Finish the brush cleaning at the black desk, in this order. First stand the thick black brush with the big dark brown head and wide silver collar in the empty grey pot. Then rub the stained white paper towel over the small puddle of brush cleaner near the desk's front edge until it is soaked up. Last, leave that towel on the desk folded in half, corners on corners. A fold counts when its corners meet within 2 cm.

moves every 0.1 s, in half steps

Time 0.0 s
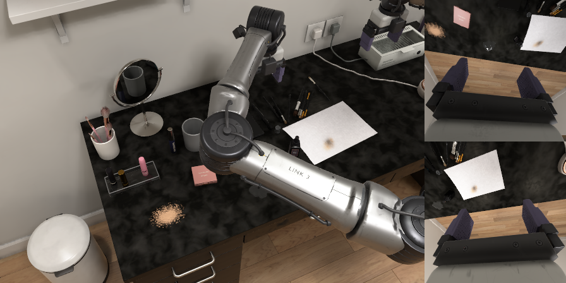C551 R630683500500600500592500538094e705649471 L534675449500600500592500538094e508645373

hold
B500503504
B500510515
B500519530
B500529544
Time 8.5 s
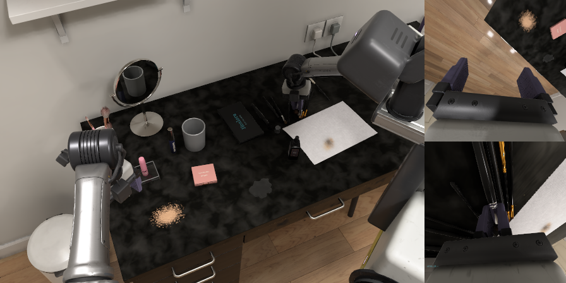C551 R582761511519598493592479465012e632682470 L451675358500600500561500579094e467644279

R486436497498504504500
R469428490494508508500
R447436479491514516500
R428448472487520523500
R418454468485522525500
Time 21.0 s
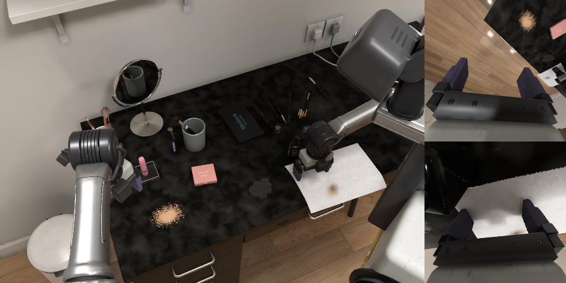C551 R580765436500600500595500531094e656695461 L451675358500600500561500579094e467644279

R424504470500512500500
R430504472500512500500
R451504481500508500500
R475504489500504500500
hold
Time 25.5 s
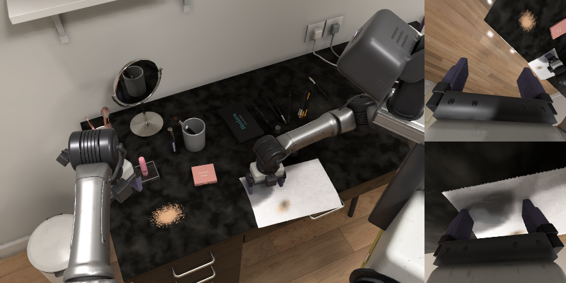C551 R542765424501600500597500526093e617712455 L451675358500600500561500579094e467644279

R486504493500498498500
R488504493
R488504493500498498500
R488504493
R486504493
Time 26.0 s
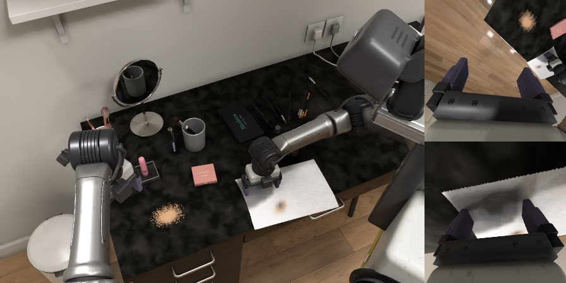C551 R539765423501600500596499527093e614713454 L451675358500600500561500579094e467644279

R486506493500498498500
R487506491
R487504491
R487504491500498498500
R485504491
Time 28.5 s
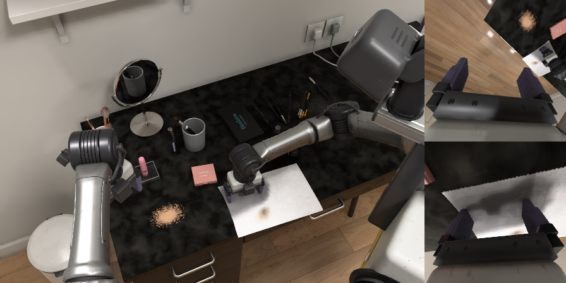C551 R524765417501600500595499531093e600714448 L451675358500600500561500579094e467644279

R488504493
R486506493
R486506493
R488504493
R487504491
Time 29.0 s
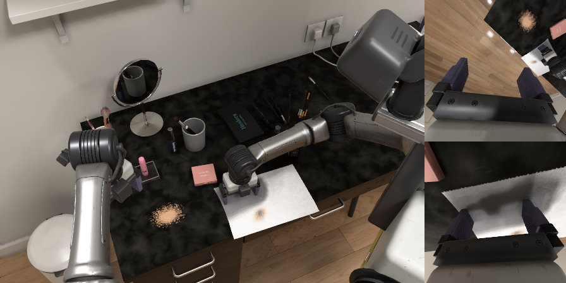C551 R521765415501600500595499531093e596714446 L451675358500600500561500579094e467644279

R485504491
R486506493500498498500
R488504493
R488504493
R486504493
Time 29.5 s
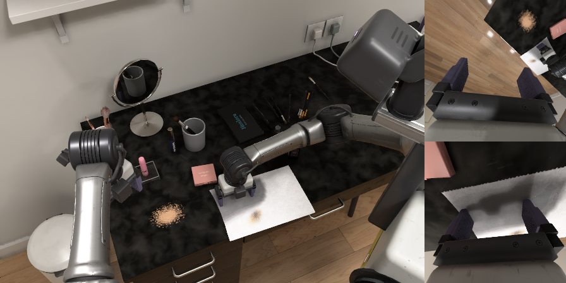C551 R517765414501600500595499532093e593713445 L451675358500600500561500579094e467644279

R486504493
R488506493
R488504493
R488504493
R485504491
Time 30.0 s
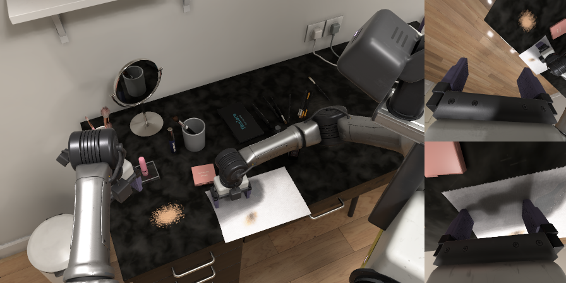C551 R514765413501600500595499532093e590713443 L451675358500600500561500579094e467644279

R486504493500498498500
R488504493
R488504493
R488504493
R486506493
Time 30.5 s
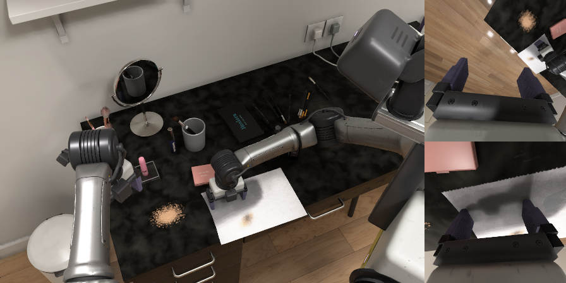C551 R511765411501600500595499532093e586713441 L451675358500600500561500579094e467644279

R486506493
R486504493
R485504491
R485504491
R488504493500498498500
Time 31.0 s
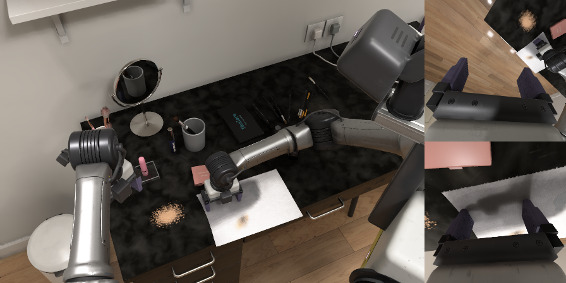C551 R507765410501600500595499533093e583712439 L451675358500600500561500579094e467644279

R488504493
R488504493
R486506493
R486506493
R486504493
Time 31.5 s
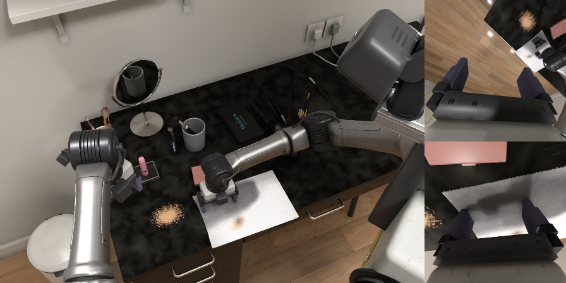C551 R504765409501600500594499533093e580712437 L451675358500600500561500579094e467644279

R486504493
R486504493
R488504493
R488504493
R486504493500498498500
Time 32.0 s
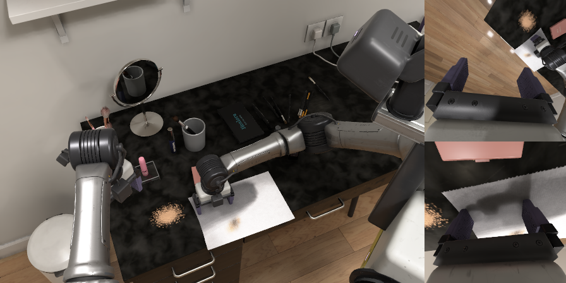C551 R500765407501600500594499533093e577711435 L451675358500600500561500579094e467644279

R486504493
R490504493
hold
hold
hold
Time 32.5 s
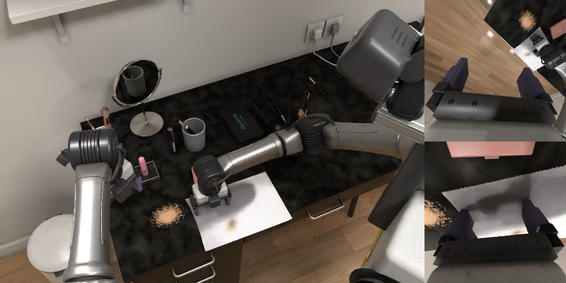C551 R499765406501600500594499534094e575711433 L451675358500600500561500579094e467644279

R502478496
R506460492502502498490
R508464492504512504472
R511482489505522510500
R517492483505528514500
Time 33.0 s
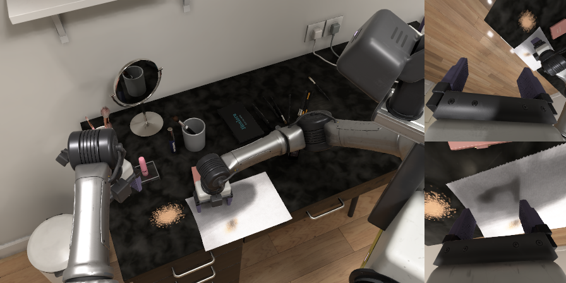C551 R501758404497600503597502523079e576710435 L451675358500600500561500579094e467644279

R519494479507532514500
R521496477507532514500
R521496477507532514500
R521498477507532514500
R521498479507532516500
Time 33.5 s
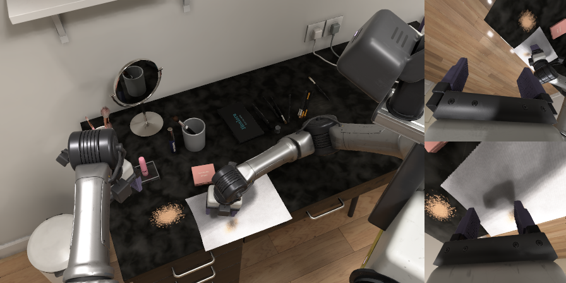C551 R506757398485598512599515493066e582715436 L451675358500600500561500579094e467644279

R521496479507534516500
R523496479509534514500e506504500
R523496477507532514500e496492504
R521496479507532514500e494492504
R521496479507532514500e492494500
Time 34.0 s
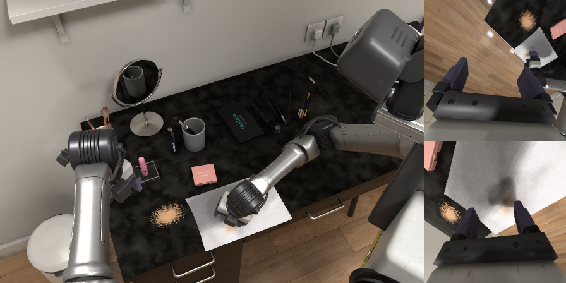C551 R512756392478594525589530465066e583716436 L451675358500600500561500579094e467644279

R523496477507532516500e488492499
R523496477507532516500e486492497
R523494479507534514500e484494493
R523494479507534514500e481494489
R523496479507532514500e481494487
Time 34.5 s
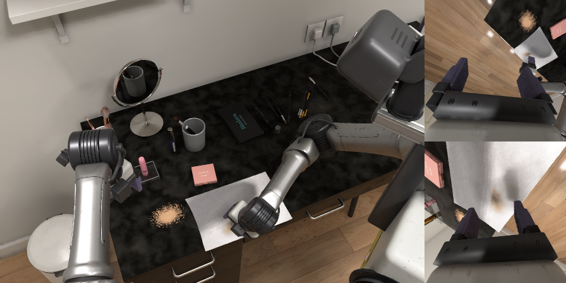C551 R519755386475589538569544443066e580714434 L451675358500600500561500579094e467644279

R523496479507532514500e481496485
R525496479509534514500e479496481
R523496479509534514500e477496479
R521496479507532516500e477494481
R521500483507532516500e471486483
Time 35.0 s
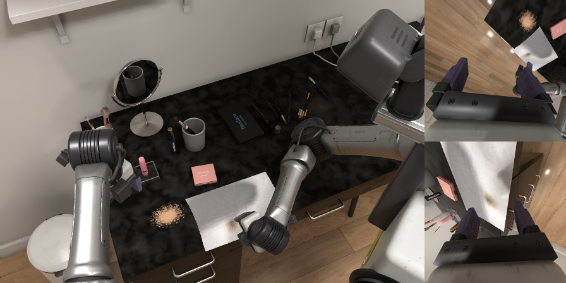C551 R524754381476583551545556430066e574713429 L451675358500600500561500579094e467644279

R519506487507530514500e457464486
R514518493511524511500e455464484
R510532499515516511500e465476480
R506544506516508507500e475486479
R501546510514502505500e479488481
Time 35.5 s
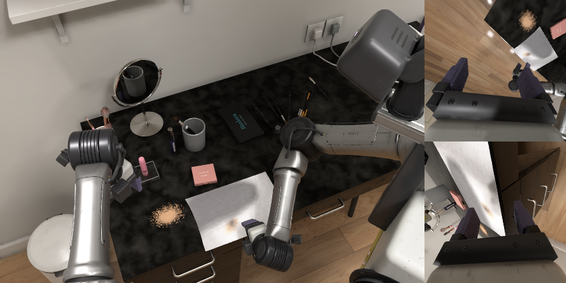C551 R528761380478573565525569432066e564706425 L451675358500600500561500579094e467644279

R497530510508500504500e487492491
hold
hold
R500500500
R498500502
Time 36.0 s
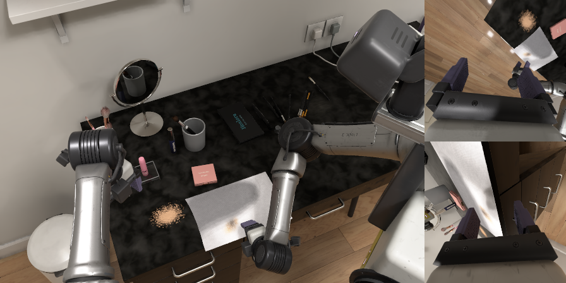C551 R527764381477571567524571433066e563705424 L451675358500600500561500579094e467644279

R497500512500498500500e494484508
R493500524e487466515
R490498531500498500500e485456517
R491498528500498500500e485458513
R495498516
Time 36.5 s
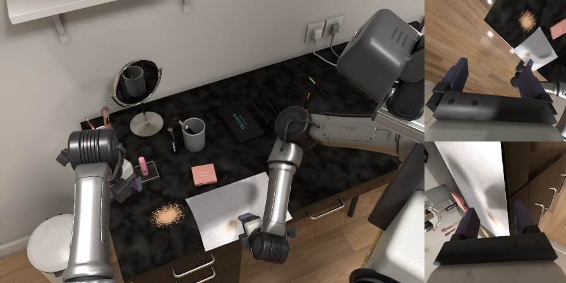C551 R525764387475571566525571434066e560697427 L451675358500600500561500579094e467644279

hold
hold
R500500500500500500460
R500500500500500500460
R500500500500500500460
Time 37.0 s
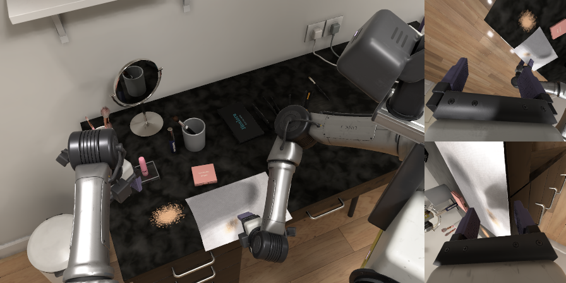C551 R525764387475571566525571434066e559696427 L451675358500600500561500579094e467644279

hold
R500500500500500500460
R500500500500500500460
R500500500500500500460
R500500500500500500465
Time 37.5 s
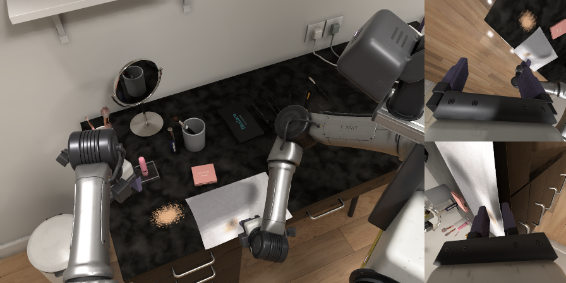C551 R525764387475571566525570434023e559696427 L451675358500600500561500579094e467644279

hold
hold
hold
hold
hold
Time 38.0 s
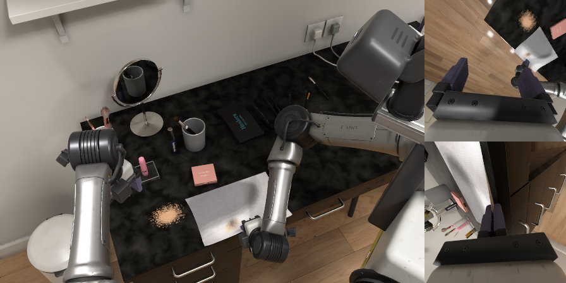C551 R526764387475571566525570434002e559696427 L451675358500600500561500579094e467644279

hold
hold
R498490508490500497500e497476514
R497480512480500493500e500454532
R495474516471500489500e512452547
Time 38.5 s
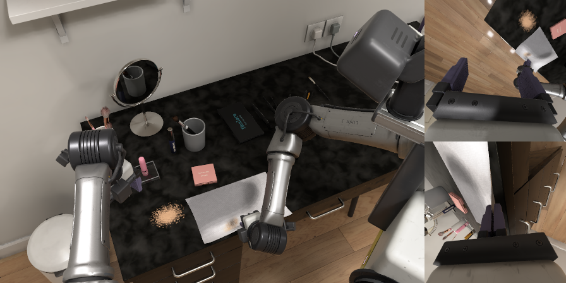C551 R525761389478578559528563427002e559691430 L451675358500600500561500579094e467644279

R495472516467500486500
R493472518465500486500
R491474520465500488500
R491480522465500488500e547494550
R493484520465500488500e548500546
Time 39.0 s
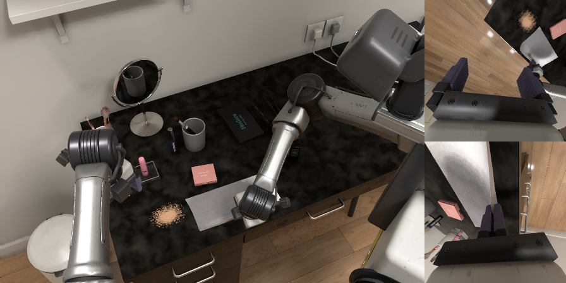C551 R523754394489595531533533412002e568685444 L451675358500600500561500579094e467644279

R493488520465500486500
R491488522465500486500
R489490525465500488500
R489492527465500488500
R491494526465500488500
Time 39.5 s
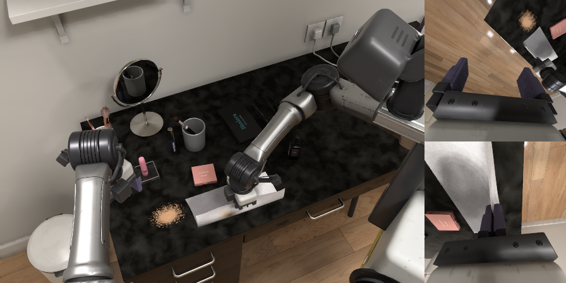C551 R521751401501600499535499406002e579684453 L451675358500600500561500579094e467644279

R489496529465500488500
R488498533465500486500
R486500535465500486500
R486504535465502488500
R488508535465502488500
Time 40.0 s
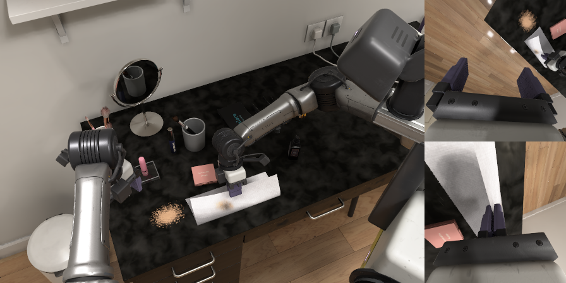C551 R517751410513593467532464412002e584687455 L451675358500600500561500579094e467644279

R490512533467500488500
R488514531467498488500
R487520529467500488500
R489524529467500488500
R493524524471500489500
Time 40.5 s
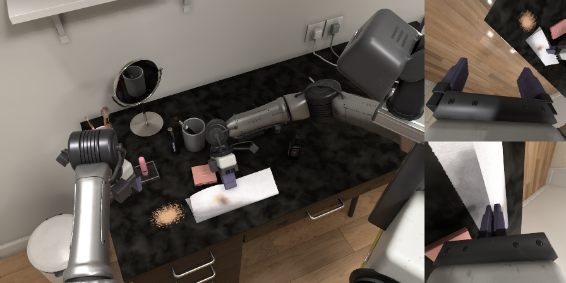C551 R514756418523577440527436428002e582695450 L451675358500600500561500579094e467644279

R493518518478500491500
R497510510488500495500
hold
hold
R500500500500500500500
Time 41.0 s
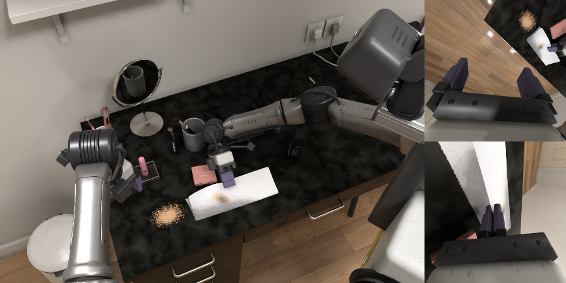C551 R513758420525571434525430433002e579698446 L451675358500600500561500579094e467644279

hold
R500500498500500500520
hold
hold
hold
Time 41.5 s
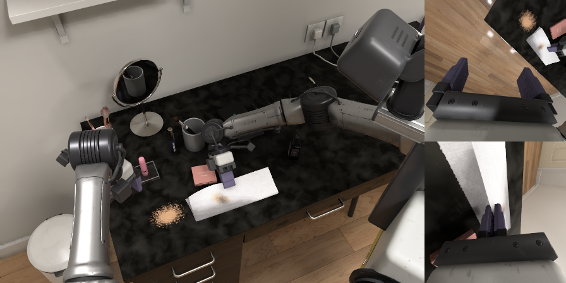C551 R513758420525571434525430433007e579698446 L451675358500600500561500579094e467644279

hold
hold
hold
hold
R498498502
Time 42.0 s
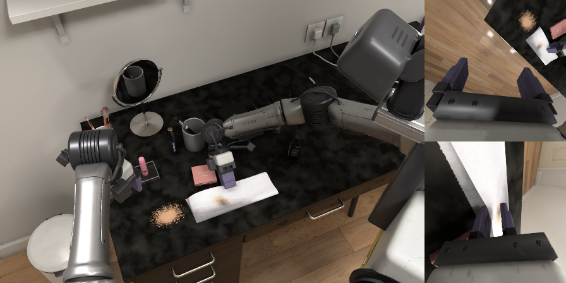C551 R513758420525571434525430433022e579698446 L451675358500600500561500579094e467644279

R495484514
R489470529
R488458533
R489452529
R493436520
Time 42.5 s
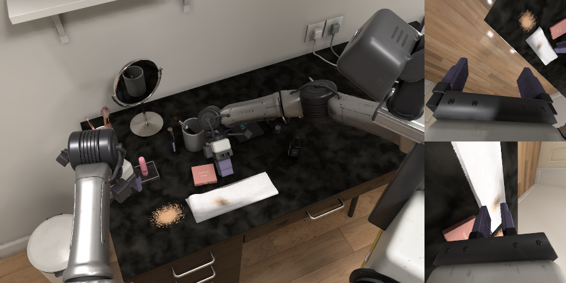C551 R511748426525571434525430433022e577693448 L451675358500600500561500579094e467644279

R495420514
R497410510
R496412508
R498424506
R498440504
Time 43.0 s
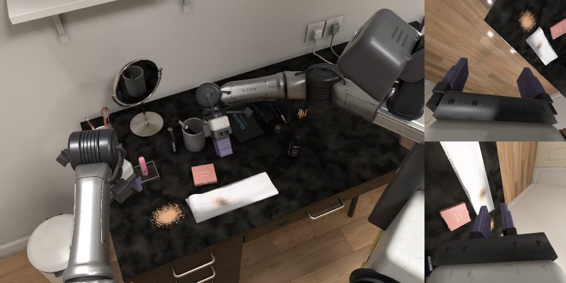C551 R510726429525571434525430433022e579683454 L451675358500600500561500579094e467644279

R500468502
R500490500
hold
hold
hold
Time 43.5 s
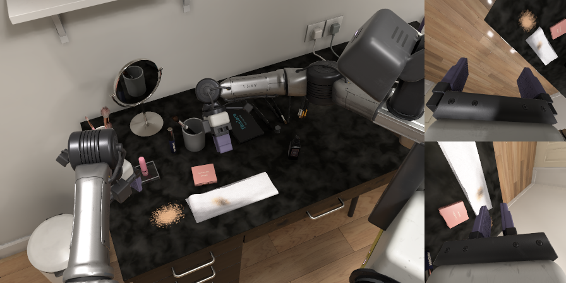C551 R510723429525571434525430433022e580681455 L451675358500600500561500579094e467644279

hold
R500500500
hold
hold
hold
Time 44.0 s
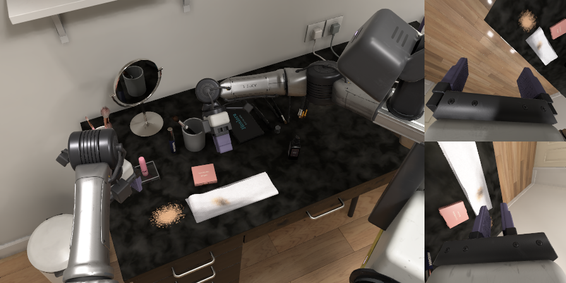C551 R510723429525571434525430434022e580681454 L451675358500600500561500579094e467644279

hold
hold
hold
hold
hold
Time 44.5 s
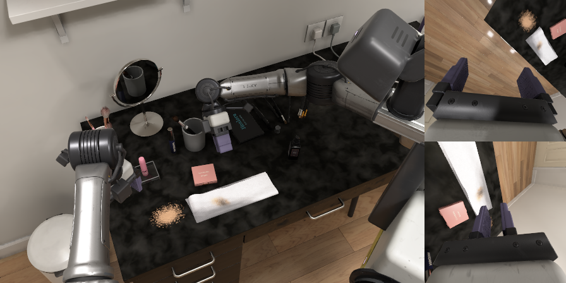C551 R510723429525571434525430433022e580681454 L451675358500600500561500579094e467644279

done
